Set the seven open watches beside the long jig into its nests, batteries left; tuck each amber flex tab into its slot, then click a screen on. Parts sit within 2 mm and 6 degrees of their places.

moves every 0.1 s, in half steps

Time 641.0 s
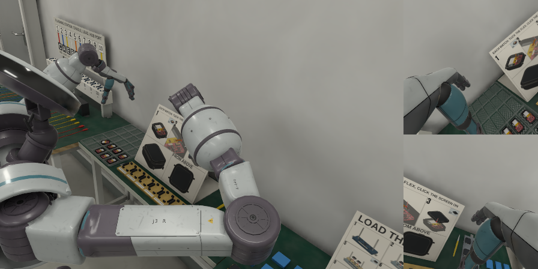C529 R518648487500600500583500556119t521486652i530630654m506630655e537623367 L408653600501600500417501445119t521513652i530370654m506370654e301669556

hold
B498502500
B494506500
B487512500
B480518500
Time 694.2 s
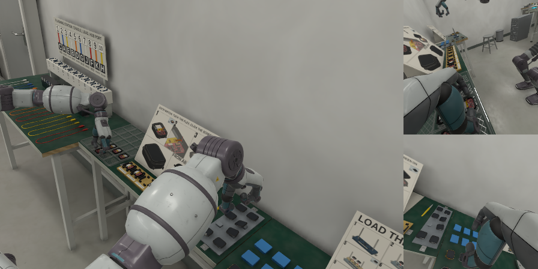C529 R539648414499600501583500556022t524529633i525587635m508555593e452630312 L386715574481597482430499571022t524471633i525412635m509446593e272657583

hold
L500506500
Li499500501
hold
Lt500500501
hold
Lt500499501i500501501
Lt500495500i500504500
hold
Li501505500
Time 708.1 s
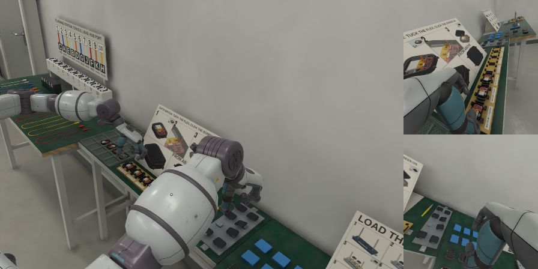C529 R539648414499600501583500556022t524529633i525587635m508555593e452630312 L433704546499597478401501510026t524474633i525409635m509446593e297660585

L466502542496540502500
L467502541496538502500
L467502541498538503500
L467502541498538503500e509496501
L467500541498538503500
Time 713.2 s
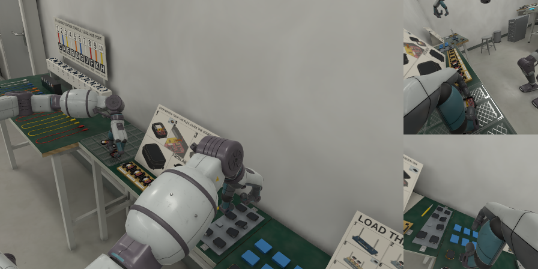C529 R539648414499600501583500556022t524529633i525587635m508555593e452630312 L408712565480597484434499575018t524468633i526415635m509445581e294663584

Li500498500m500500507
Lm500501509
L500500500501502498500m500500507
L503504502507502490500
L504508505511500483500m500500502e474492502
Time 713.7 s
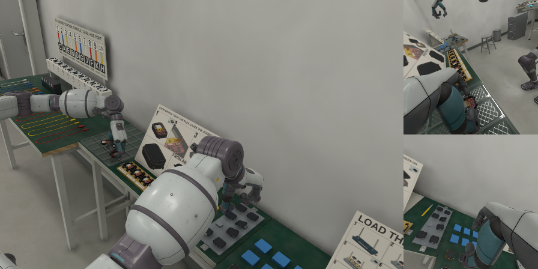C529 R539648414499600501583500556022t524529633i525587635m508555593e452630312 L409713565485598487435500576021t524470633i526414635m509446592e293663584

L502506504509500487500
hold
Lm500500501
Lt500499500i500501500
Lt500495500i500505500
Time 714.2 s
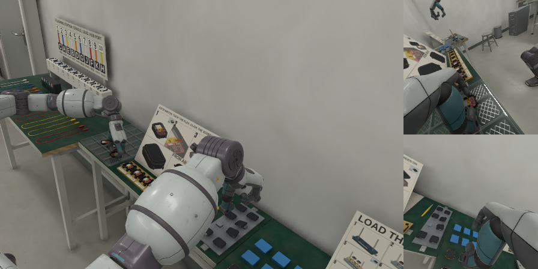C529 R539648414499600501583500556022t524529633i525587635m508555593e452630312 L409714566489599490435500576020t524470633i526414635m509446593e290662584

L500500500
Li500504500
Lt500500499i500501499
Lt501497498i501504498m500500497
Lt500494498i501506497m500501496
Li501506498
Lt500493498i501507498m500500496
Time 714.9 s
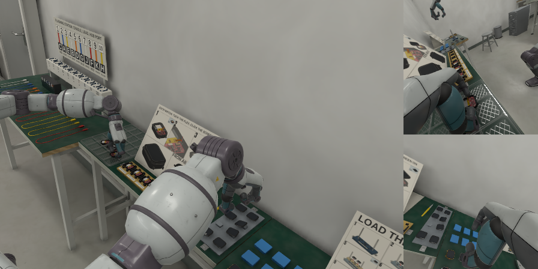C529 R539648414499600501583500556022t524529633i525587635m508555593e452630312 L409713566489599490435500576017t524469633i526416635m509447589e290662584

L500494500m500500496
L500488500m500500496
L500480500i501508497m500500496
L500478500
L500484500m500500496
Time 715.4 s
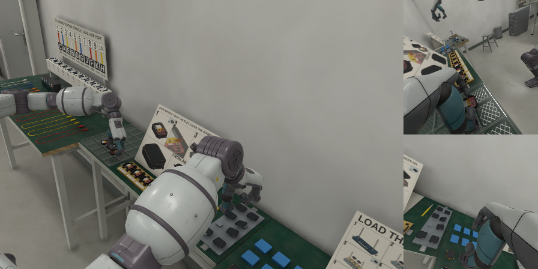C529 R539648414499600501583500556022t524529633i525587635m508555593e452630312 L409709566489599490435500576017t524468633i525416635m509446583e290661584

hold
Lm500499497
hold
L503496499500498500500
L506482495500494500500m500498498
L512470489500490500500
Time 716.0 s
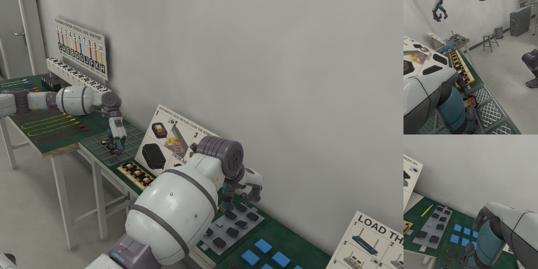C529 R539648414499600501583500556022t524529633i525587635m508555593e452630312 L409708565489599489433500574018t524468633i525416635m509445579e290660585

L522474479500482500500
L531484468500474500500
L539494461500468500500e502498501
L544498457500466500500e506496502
L545500456500464500500e509498501
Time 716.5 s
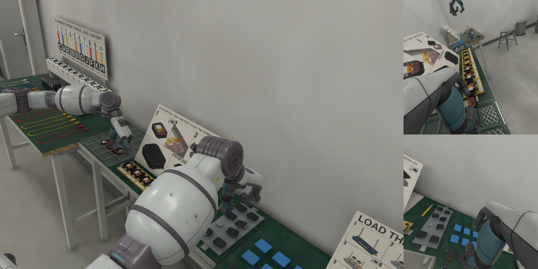C529 R539648414499600501583500556022t524529633i525587635m508555593e452630312 L418704557491599487417500556018t524468633i525416635m509444578e292659585

L543500454499462497500
L542500456499462497500
L542502456501464498500
L545500456501464498500
L543500454501464498500
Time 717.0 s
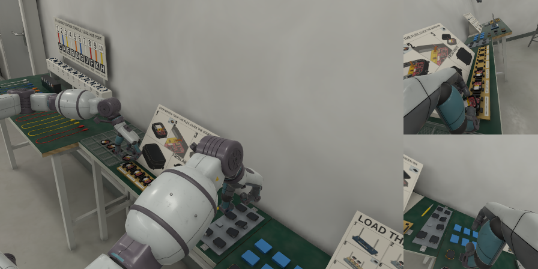C529 R539648414499600501583500556022t524529633i525587635m508555593e452630312 L430704544496599484403500525018t524468633i525416635m509444578e298660585

L542500456501462498500e534506496
L545500456501462498500e539506495
L545500456499464497500e546510493
L543500454501464498500
L543502454501462498500
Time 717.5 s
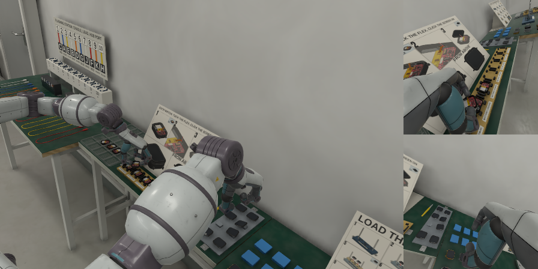C529 R539648414499600501583500556022t524529633i525587635m508555593e452630312 L442704532501599483400500491018t524468633i525416635m509444578e310663583

L545500456501462498500
L543502454501464498500
L543500454503464499500e575518476
L543500454502462501500e581516473
L546500454502462501500e585516468
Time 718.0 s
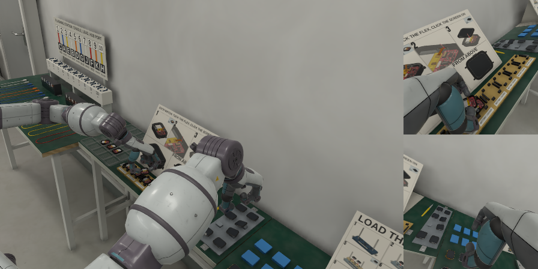C529 R539648414499600501583500556022t524529633i525587635m508555593e452630312 L455703520508598484410500457018t524469633i525416635m509444578e328668577

L546504454502464501500e586518462
L545502456503464499500e583516460
L538510458503466499500e574518459
L534518465503472499500e563518461
L524526475502480501500
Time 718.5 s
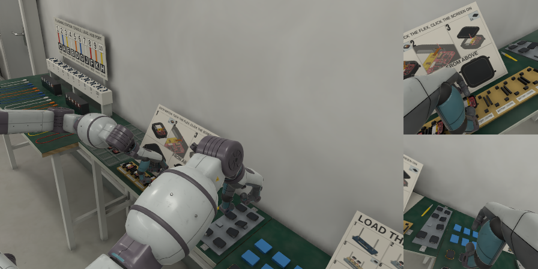C529 R539648414499600501583500556022t524529633i525587635m508555593e452630312 L466705509512598487427500432018t524468633i525416635m509444578e349673567

L514530483502486501500
L506520492
L501508498
hold
hold
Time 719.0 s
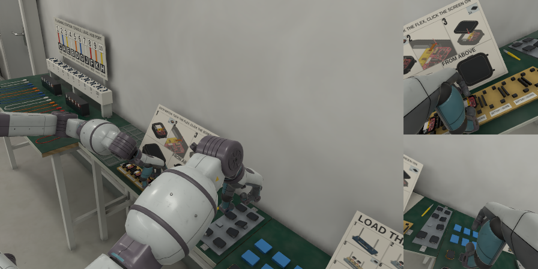C529 R539648414499600501583500556022t524529633i525587635m508555593e452630312 L468709507512599488431500427018t524468633i525416635m509444578e352676564

L500508500501502498500
L500514500
L500516500
L500514500
L498512499
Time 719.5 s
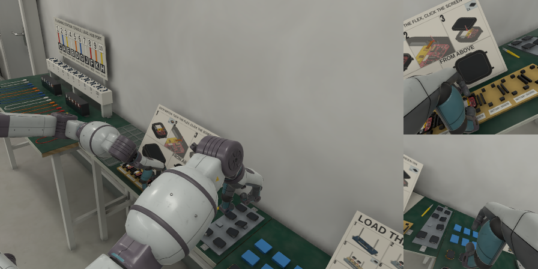C529 R539648414499600501583500556022t524529633i525587635m508555593e452630312 L468713507513599489431501428018t524468633i525416635m509444578e351677564

L500510500t501495498i501506498
L500506500t500498499i500502499
Lt500501500i500499500
hold
Lt500502500i500499500
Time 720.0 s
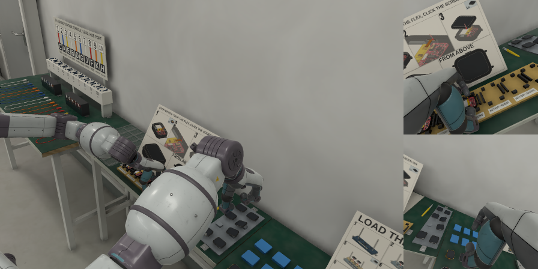C529 R539648414499600501583500556022t524529633i525587635m508555593e452630312 L468714507513599489431501428019t524469633i525415635m509444578e351678563

Lt500502500i500498500
Lt500502500
Li500498500
Lm500500502
Lm500501507
hold
Lm500500507
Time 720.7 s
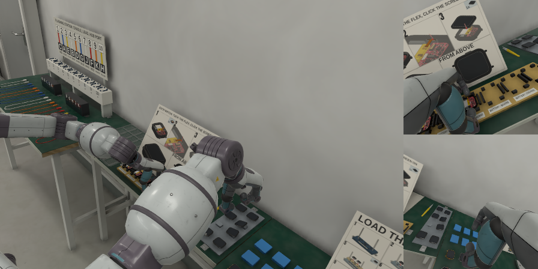C529 R539648414499600501583500556022t524529633i525587635m508555593e452630312 L468714507513599489431501428022t524471633i525413635m509445582e351678563

Lm500500507
L500496500t500501500i499498500m500501506
L499480502498502499500t500502500i499497500m500501505
L497464505498504499500t500502500e497478512
L485454519500512500500e480468525
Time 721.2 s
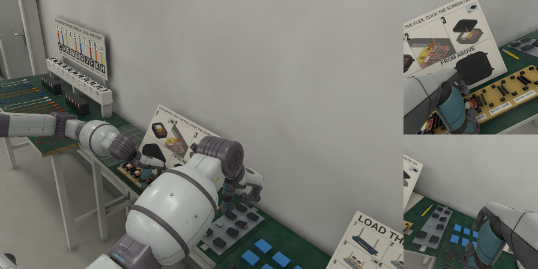C529 R539648414499600501583500556022t524529633i525587635m508555593e452630312 L468710508513598488430501429025t524473633i525410636m509446592e350676565

L473454532500520500500e454468539
L461470546498528499500e427476547
L453490555496534499500e410482547
L451500558496536499500e402482544
L452500559496536499500e404480538
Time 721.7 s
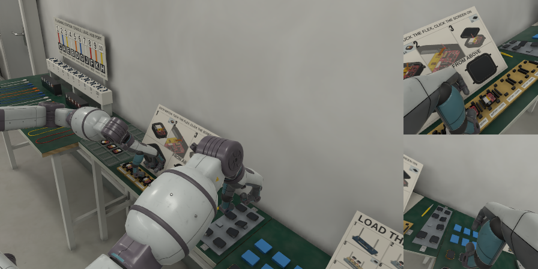C529 R539648414499600501583500556022t524529633i525587635m508555593e452630312 L457703519510598484414501450025t524473633i525410636m509446592e332669576

L453502558497536501500e407480533
L452502557497536501500e409478530
L452502557496536499500e415476525
L452500559496536499500
L452500559496538499500
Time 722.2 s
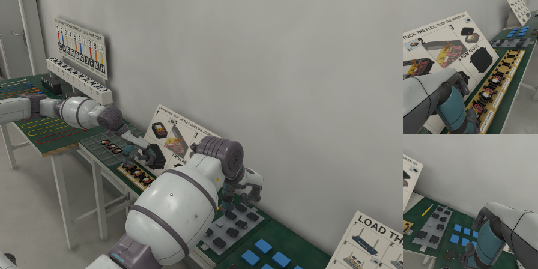C529 R539648414499600501583500556022t524529633i525587635m508555593e452630312 L444704534505598481402501481026t524473633i525410636m509446592e309663583

L453502558496538502500
L453502558496536502500
L453500558496536499500
L453500558497536501500
L452502557496536502500
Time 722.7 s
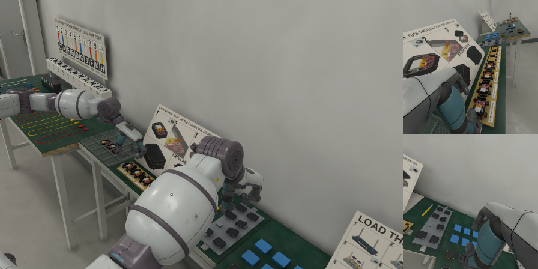C529 R539648414499600501583500556022t524529633i525587635m508555593e452630312 L431703549498598479401501515026t524473633i525410636m509446592e295660585

L453502555496536502500e477492501
L453502558498536503500e484492502
L453502558498536503500e494496501
L453502555498538503500e497498501
L453502555498538503500
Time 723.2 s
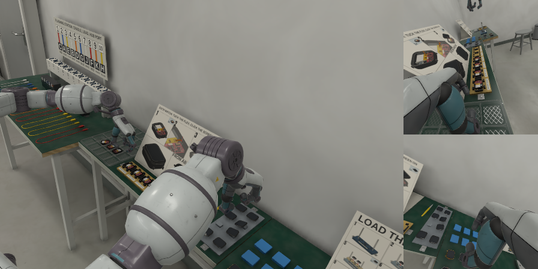C529 R539648414499600501583500556022t524529633i525587635m508555593e452630312 L419704563490597479410500544026t524473633i525410636m509446592e290658585

L456502554498536503500
L459512550497532505500
L465520541499528504500
L475526529499522504500
L483528518501514503500
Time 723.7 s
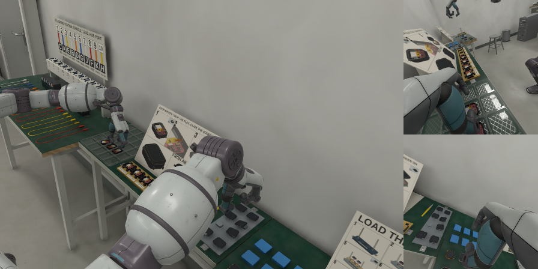C529 R539648414499600501583500556022t524529633i525587635m508555593e452630312 L407707576483597482428500569026t524473633i525410636m509446592e292660585

L492520509
hold
hold
hold
L506514492
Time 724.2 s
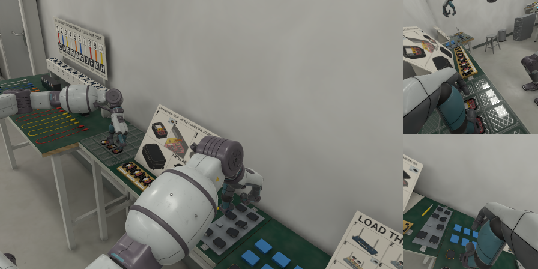C529 R539648414499600501583500556022t524529633i525587635m508555593e452630312 L406710577482597483430499571026t524473633i525410636m509446592e292661585

L512524486e508504498
L510524490
L504516498
L500516500
L500512500
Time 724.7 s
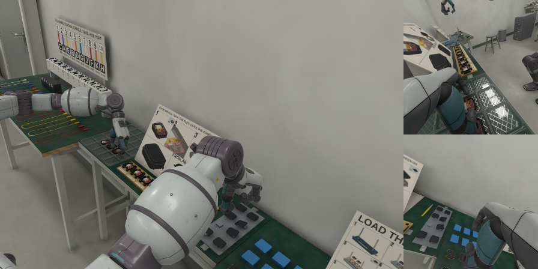C529 R539648414499600501583500556022t524529633i525587635m508555593e452630312 L408715576482597483430500571025t524473633i525410635m509446592e294662584

hold
L499510502
hold
Lt500501500
Lt500499500i500501501
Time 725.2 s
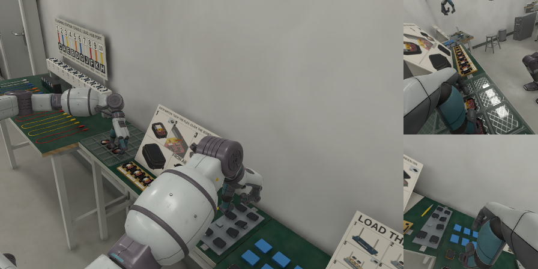C529 R539648414499600501583500556022t524529633i525587635m508555593e452630312 L408715576482597483430500571025t524474633i525411634m509446592e294662584

Lt500495500i500504501
hold
Li501504501
Li501504501
Lt500498501i501504501
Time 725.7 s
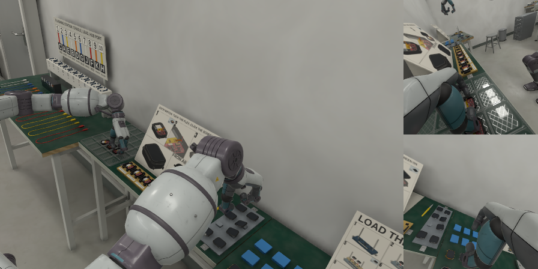C529 R539648414499600501583500556022t524529633i525587635m508555593e452630312 L408715576482597483430500571018t525469633i526416635m509446592e294662584

Lt500498501i500504501
Lt500497500
Lt499500500i500501500
Lt500497499i500504498m500500498
Lt500495498i501506497m500501496
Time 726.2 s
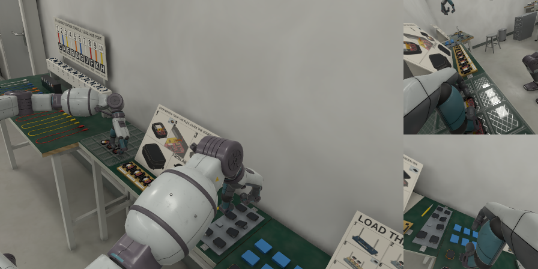C529 R539648414499600501583500556022t524529633i525587635m508555593e452630312 L408715576482597483430499571016t525468633i526417635m509446591e294662584

hold
Lt500494498i501508498m500500496
Lm500500496
L498506499m500500496
L497498498
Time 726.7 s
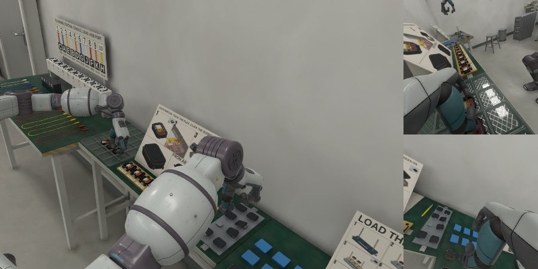C529 R539648414499600501583500556022t524529633i525587635m508555593e452630312 L408715576482597483430499571016t525468633i526417635m509446585e294662584

L496490495m500500496
L496482495t500495498i501507497m500500496
L498480492t500497499i501505498
L499488477t500498499i501504498m500499498
L497498462
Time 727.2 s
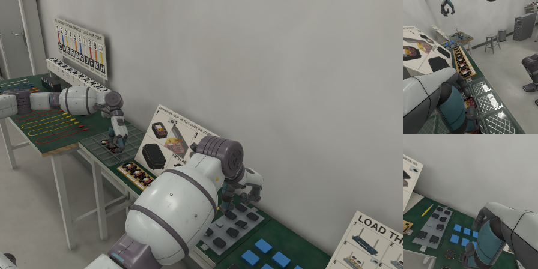C529 R539648414499600501583500556022t524529633i525587635m508555593e452630312 L407711572481597483430499571016t525468634i526418636m509446580e292661584

L497506459m500499500
L499508466m500499501
L499506480
hold
hold
L500502500t499497498
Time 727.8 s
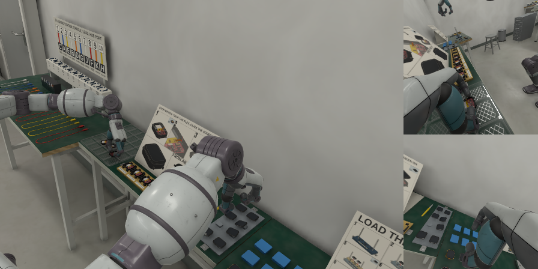C529 R539648414499600501583500556022t524529633i525587635m508555593e452630312 L407712566481597483430499571017t525468633i526417635m509444581e291662584

Lt499498499
Lt500499500i500501500
Lt500501500i500499500
hold
Lt500502500
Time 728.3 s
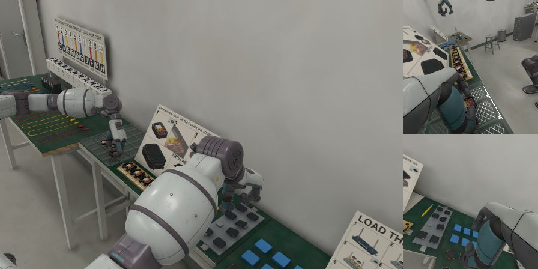C529 R539648414499600501583500556022t524529633i525587635m508555593e452630312 L407712566481597483430499571018t524468633i526417635m509444581e291662584

Lt500503500i499497500m500501503
Lt500502500i499497500m500501506
Lm500500507
Lm500500507
L503504502506500492500m500500506
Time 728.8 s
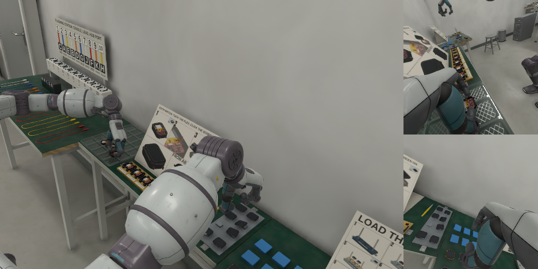C529 R539648414499600501583500556022t524529633i525587635m508555593e452630312 L407712566481597483430499571021t524471633i525414636m509445588e291662584

L504508505513500485500t500498500i501502500e474490502
L502506504511500488500t500495500i501505500
Li501505500
Lt500498500i500501500
Lt500499499i500502499
